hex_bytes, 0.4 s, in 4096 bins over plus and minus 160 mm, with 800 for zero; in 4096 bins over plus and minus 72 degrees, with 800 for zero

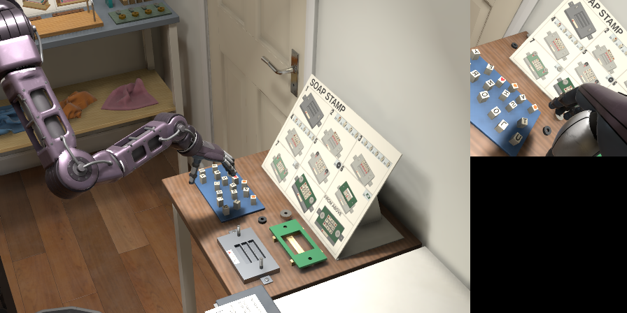R -86 998 1357, 0 100 0, 89 0 45, 81, tips 13 -10 103, 18 89 104, 3 90 105, -11 90 102, -24 88 86. Base. Camera 1140, -1 57 82, 100 3 0

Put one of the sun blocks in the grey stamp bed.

803807802800800800000800800800800800800800800800800800800800800800926505961
